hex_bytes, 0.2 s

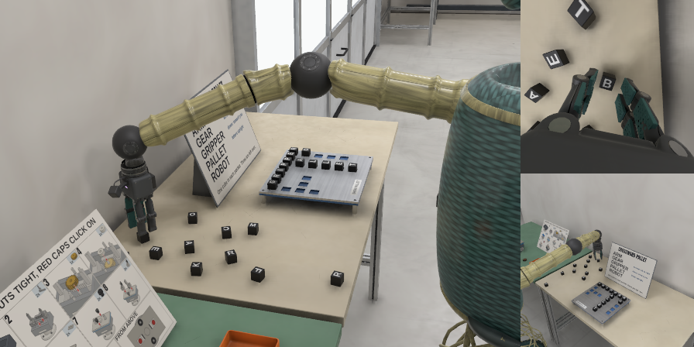R -348 779 1341, 0 100 -1, -62 0 78, 42. Base. Camera 833, -2 43 90, 100 4 0

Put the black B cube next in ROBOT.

7F080F86A8018028399FA800800800
